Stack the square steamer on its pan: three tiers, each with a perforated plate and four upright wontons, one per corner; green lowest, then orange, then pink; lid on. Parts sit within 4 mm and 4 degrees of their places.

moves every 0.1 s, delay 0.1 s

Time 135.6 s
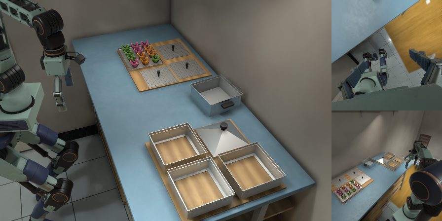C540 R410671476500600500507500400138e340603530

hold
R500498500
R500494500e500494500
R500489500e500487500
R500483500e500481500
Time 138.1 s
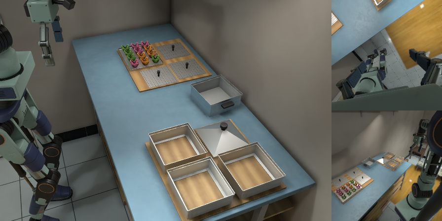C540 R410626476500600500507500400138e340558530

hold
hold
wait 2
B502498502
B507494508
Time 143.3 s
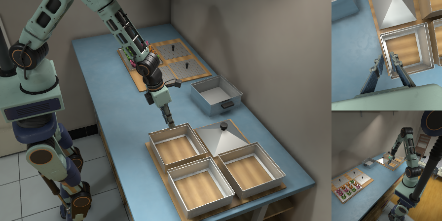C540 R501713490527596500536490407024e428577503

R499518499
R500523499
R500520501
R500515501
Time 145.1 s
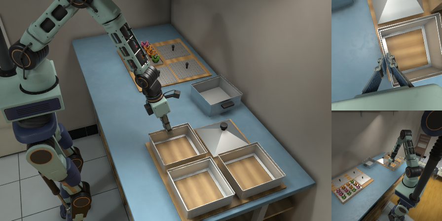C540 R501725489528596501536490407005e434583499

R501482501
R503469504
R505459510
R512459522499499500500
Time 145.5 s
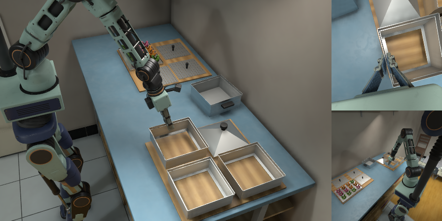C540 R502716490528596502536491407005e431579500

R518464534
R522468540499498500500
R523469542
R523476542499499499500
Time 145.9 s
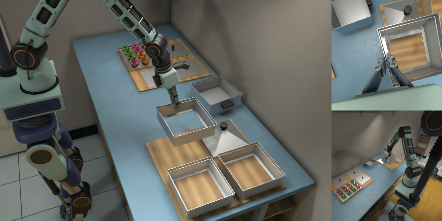C540 R510700505527596502538491408005e426574512

R525483545499498499500
R525492547
R526498548500498499500
R526502548
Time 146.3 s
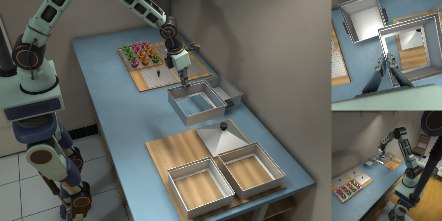C540 R521694525527596502540491409005e428576523

R527503549500498498500
R527504549
R526504548500498499500
R526504547500498499500
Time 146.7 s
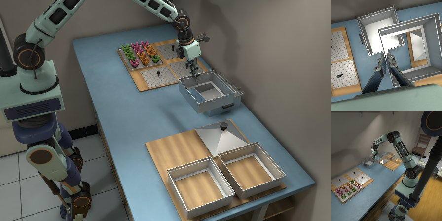C540 R533696546527596503542491410005e436585533

R526505547
R526506546500498498500
R523508541
R517510529
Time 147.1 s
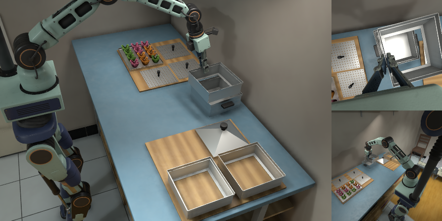C540 R544699566527596503544491411005e444600543

R509511515
R504506505
R501501501
hold
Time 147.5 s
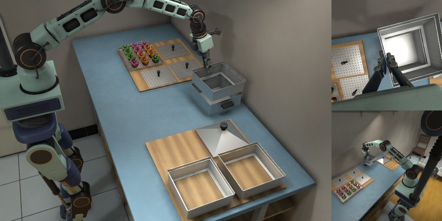C540 R548703573528596504545491411005e447609547

hold
hold
R499502500497500499500
R499505501496500498500
R499506502
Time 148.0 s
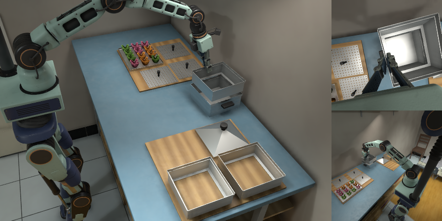C540 R548704572528596503545490411005e447610547

R499506500
R500508499
R500511500
R500509500
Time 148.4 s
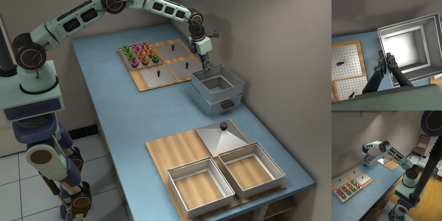C540 R548708573529596501545488411005e447611549

R499505500
hold
hold
hold
R500500500500500500513
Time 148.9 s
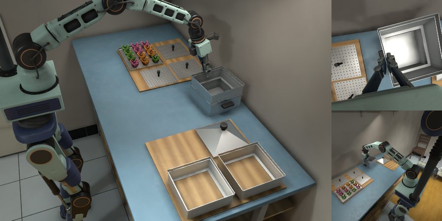C540 R548710573529596501544488411005e448612549

hold
R500500500499500500500
R500501500
hold
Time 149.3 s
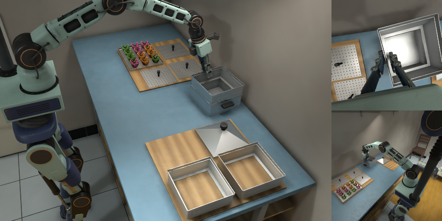C540 R548710573529596501545488411019e448612549

hold
hold
hold
R500493500
R500485500500500500511
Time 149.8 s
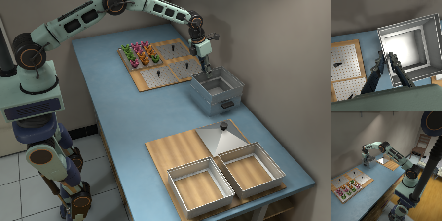C540 R548710573529596501545487411019e448613549

R499474500
R499469502
R496469510501500500500
R492476519502501500500
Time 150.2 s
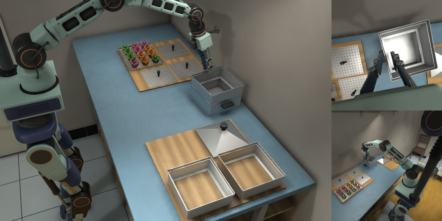C540 R547701573529596501545487411030e446608548

R486490531502502499500
R483504540503502499500
R482514543503502499500
R482521542504502500500
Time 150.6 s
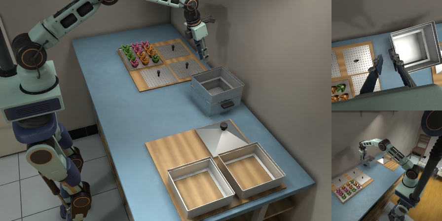C540 R543695583530595503543489410030e441604553

R482524542504502499500e491509522
R482524542504502499500e491511523
R483524541503501499500e492513521
R484523539503501499500e493515520
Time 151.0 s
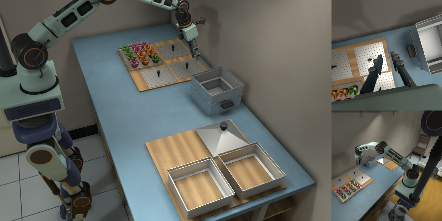C540 R535705605532595508539494408030e438608563

R484525537503502499500
R486525533503502499500
R491521523503501500500
R496515510
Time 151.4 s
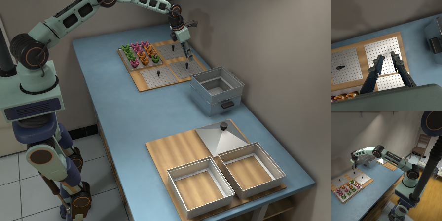C540 R528716621533594511537497407030e435616571

R499508503
hold
hold
hold
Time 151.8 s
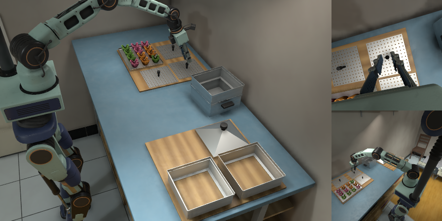C540 R527720624533594512537499407030e435619572

hold
hold
R499504500501500499500
R499508500
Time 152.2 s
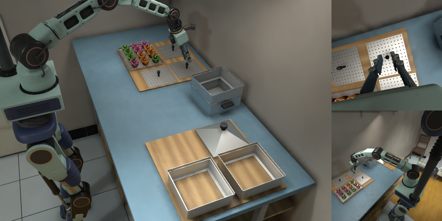C540 R527720623533594512537499407030e435619572

R499512500
R500515500
R500515500
R500510500
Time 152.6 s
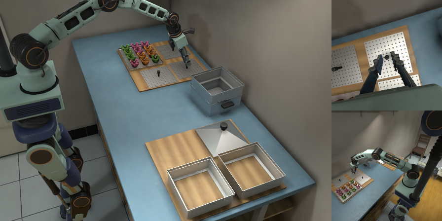C540 R527726623534593513537499407030e435621573

R500506500
R500504500
hold
hold
